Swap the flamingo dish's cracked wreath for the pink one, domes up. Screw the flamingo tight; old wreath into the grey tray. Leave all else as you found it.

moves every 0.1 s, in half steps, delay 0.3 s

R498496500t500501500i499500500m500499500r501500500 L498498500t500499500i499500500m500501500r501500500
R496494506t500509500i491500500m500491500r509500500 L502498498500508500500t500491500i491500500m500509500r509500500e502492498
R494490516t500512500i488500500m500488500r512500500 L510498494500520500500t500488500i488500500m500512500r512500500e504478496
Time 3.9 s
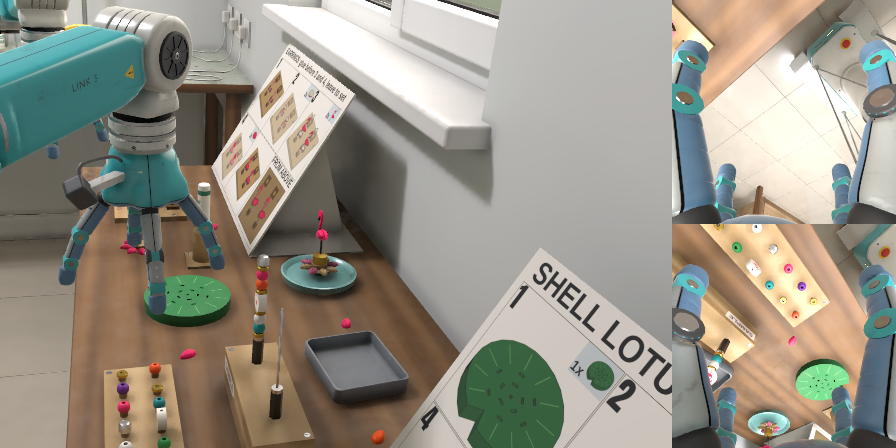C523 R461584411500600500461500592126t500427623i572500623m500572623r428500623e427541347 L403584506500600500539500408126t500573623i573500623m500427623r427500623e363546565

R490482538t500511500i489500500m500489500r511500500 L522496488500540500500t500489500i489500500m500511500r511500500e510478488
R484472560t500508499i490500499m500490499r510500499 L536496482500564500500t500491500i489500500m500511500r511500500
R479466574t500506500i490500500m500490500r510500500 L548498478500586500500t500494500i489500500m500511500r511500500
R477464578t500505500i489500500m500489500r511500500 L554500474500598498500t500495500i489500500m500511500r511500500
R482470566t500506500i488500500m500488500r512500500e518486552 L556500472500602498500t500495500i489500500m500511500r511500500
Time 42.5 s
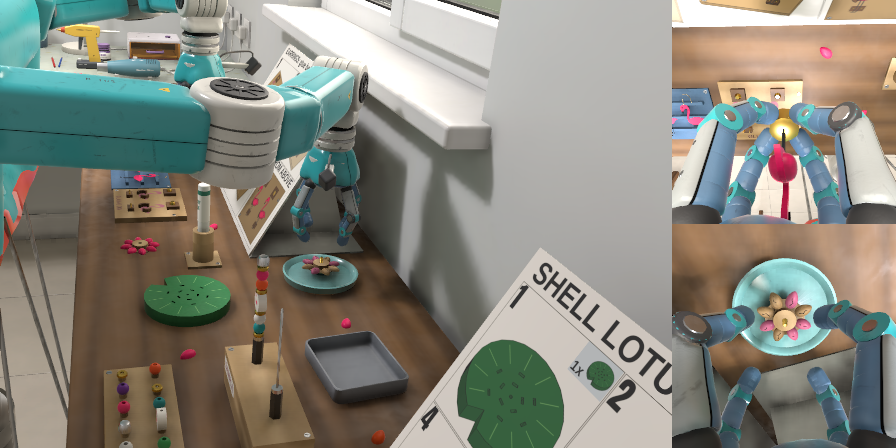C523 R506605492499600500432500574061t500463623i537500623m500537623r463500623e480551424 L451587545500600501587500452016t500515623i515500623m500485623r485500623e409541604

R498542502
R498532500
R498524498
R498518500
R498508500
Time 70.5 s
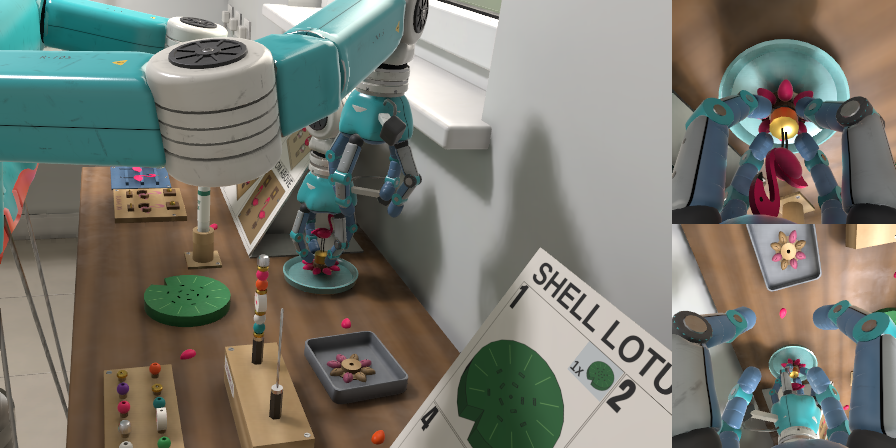C523 R517574446500600500421500561059t500464623i537500623m500537623r463500623e482535384 L506616492500600501559501420029t500521623i522500623m500479623r479500623e449553536

L498498498500398500500
L500498500500396498500
L498498500500398498500t500498500i498500500m500503500r502500500
L498498500500420500500t500490500i490500500m500505500r510500500
L500500500500446500500m500505500
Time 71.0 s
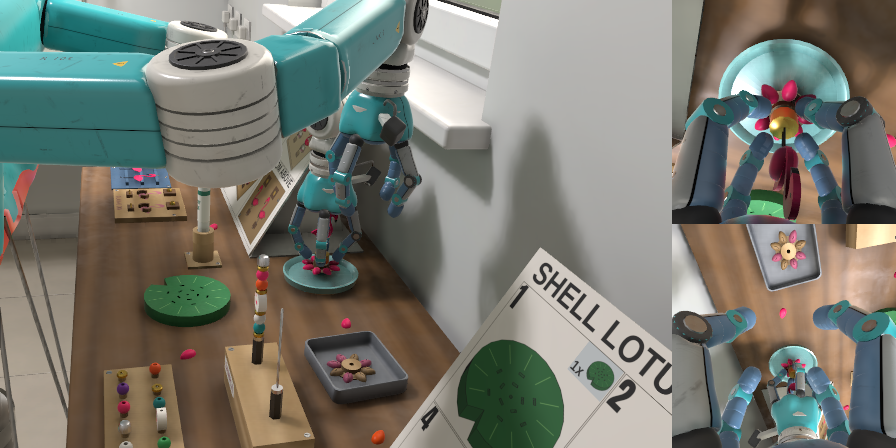C523 R517574446500600500421500561059t500464623i537500623m500537623r463500623e482535384 L506616492500600501600500502029t500521623i522500623m500479623r479500623e449554536

L500500498500470500500t500495500i495500500m500506500r505500500
L498498498t500501500i499500500m500506500r501500500
Lt500496498i494500497m500505497r506500497
Lt500491496i487500494m500510495r512500494
Lt500489495i485500493m500511494r514500493
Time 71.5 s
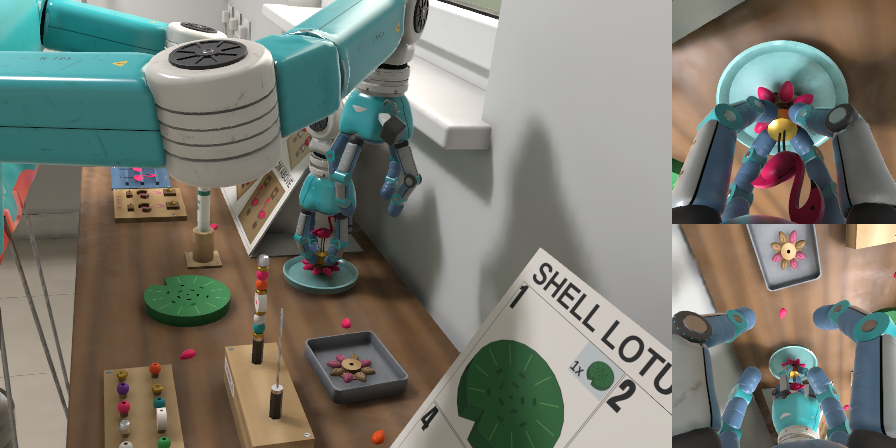C523 R517574446500600500421500561059t500464623i537500623m500537623r463500623e482535384 L506616492501600501579499561018t500514624i516500624m500482624r485500624e449555536

Li487500494m500510495r512500494
hold
hold
L498500498500502500500i488501494r512501494
L498504498500508500500
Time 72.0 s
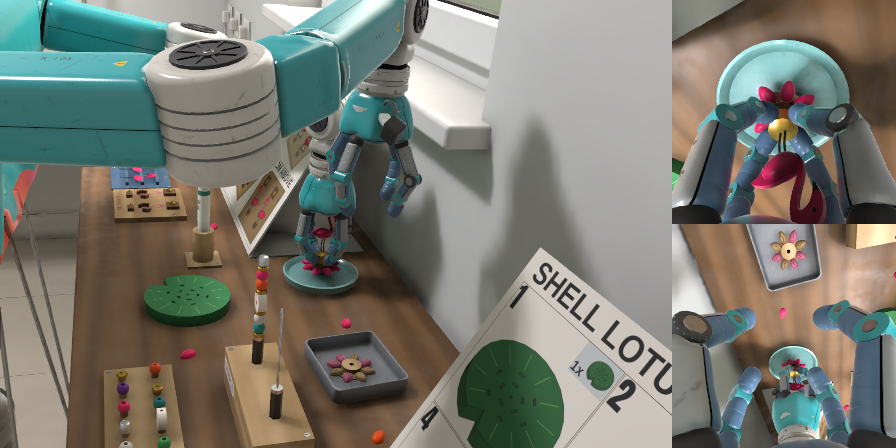C523 R517574446500600500421500561059t500464623i537500623m500537623r463500623e482535384 L506616492500600501579499561016t500514623i515500623m500484623r486500623e449555536

L498504500500524500500i487501493m500511494r512501494
L498504500500544500500t500489494i485501492m500512493r514501493
L498504498500572500500t500488494i484501492m500514493r515501492
L498504498500598500500i483501492r516501492
L498504498500610500500i483501491r516501492
L496504499500614500500i483501491m500515493r516501492
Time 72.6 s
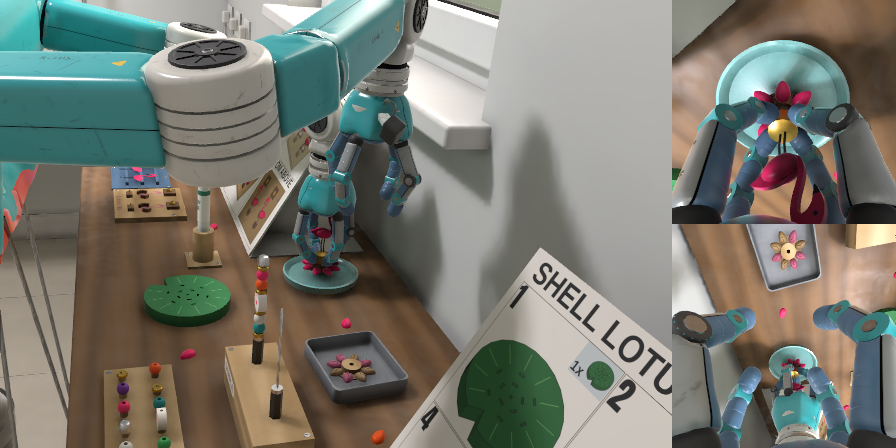C523 R517574446500600500421500561059t500464623i537500623m500537623r463500623e482535384 L506617492501600501591499541015t500514623i515500623m500485622r486500623e449555536

L496504499500614500500i483501491r516501492
L496504501502614502500i483501491r516501492
L498504500502612502500i483502491r516502492
L498504500500612500500i483502491r516502492
L496504501500612500500i483502491r516502492
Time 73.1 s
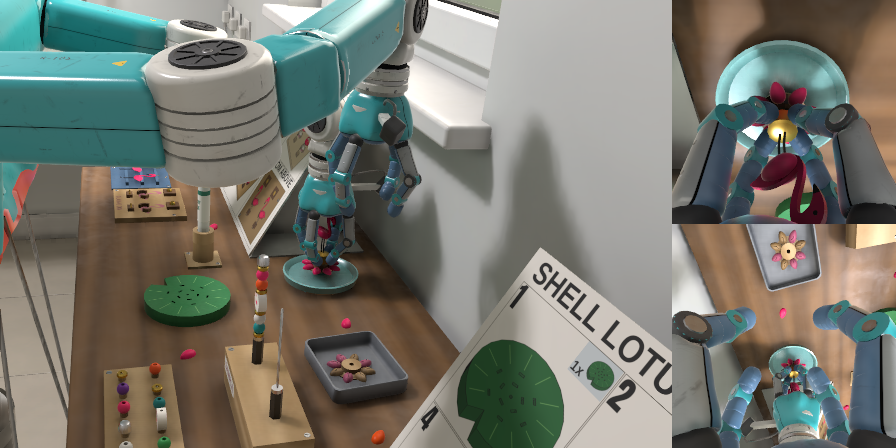C523 R517574446500600500421500561059t500464623i537500623m500537623r463500623e482535384 L506617492501600501583500445015t500513623i515500623m500485623r486500623e449554537

L496504501500614500500i483502491r516502492
L498504500500614502500i483502491r516502492
L498504500500614500500i483502491r516502492
L498504500502614500500i483502491r516502492
L498504500502614500500i483502491r516502491
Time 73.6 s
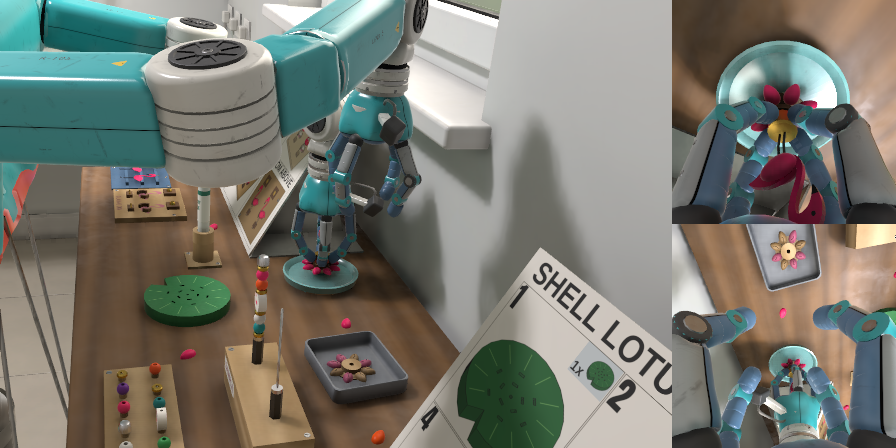C523 R517574446500600500421500561059t500464623i537500623m500537623r463500623e482535384 L506617492501600501495501400015t500513623i515500623m500485623r486500623e449553537

L498504500500612500500i483502491r516502491
L498504502500612500500i483502491r516502491
L498504500500614500500i483502491r516502492
L498504500502614500500i483502491r516502492
L498504500502614500500i483502491r516502492
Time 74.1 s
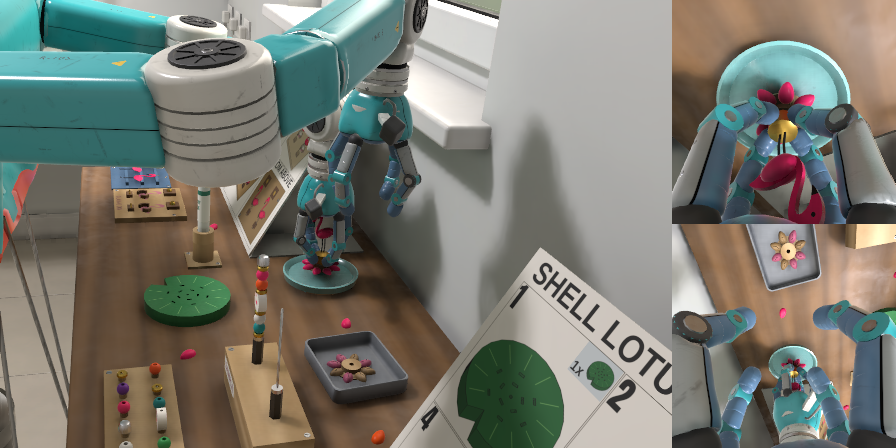C523 R517574446500600500421500561059t500464623i537500623m500537623r463500623e482535384 L506617492501600501412501453015t500513623i515500623m500485623r486500623e449553537

L500504500500606500500t500491496i487502494m500511495r512502494
L500502500500566502500t500497498i496501498m500504498r504501498
L500498498t500501500i501500500m500499500r499500500
L498496498500504500500t500502500i502500500m500498500r498500500
L498492498500494500500t500503500i503500500m500497500r497500500
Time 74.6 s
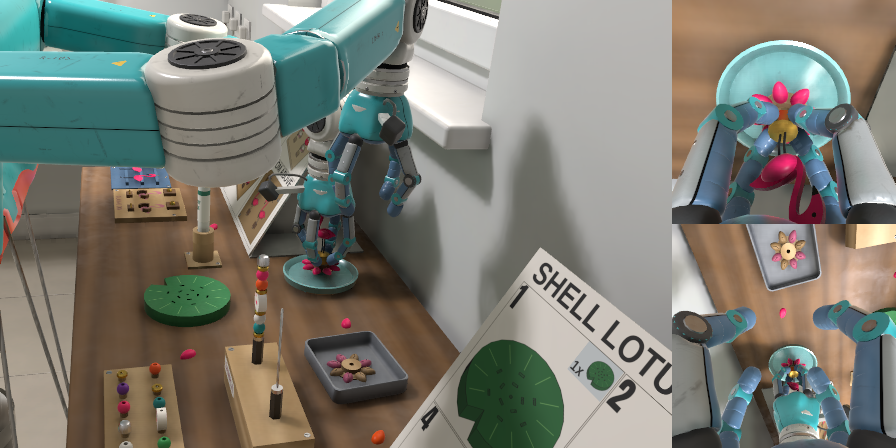C523 R517574446500600500421500561059t500464623i537500623m500537623r463500623e482535384 L506617492501600501412500547015t500514623i515500623m500485623r486500623e449552537

L498492498500458500500t500504500i504500500m500496500r496500500
L500494500500420500500t500505500i504500500m500495500r495500500
L498496500500402500500m500497500
L498498500500398500500r498500500
L498498500500396498500e499508504
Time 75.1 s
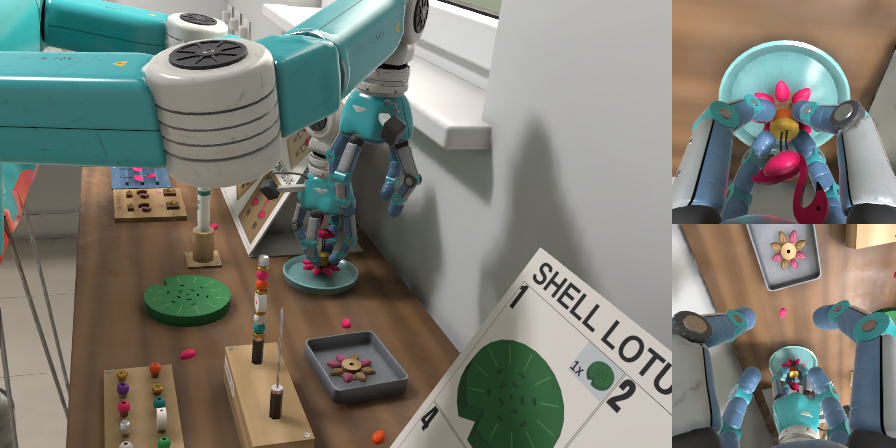C523 R517574446500600500421500561059t500464623i537500623m500537623r463500623e482535384 L506616492500600501405500532024t500518623i519500623m500481623r481500623e449552537

L498496500500396498500
L498496500500396500500
L500496500500396500500
L500498500500398500500
L498498500500396500500
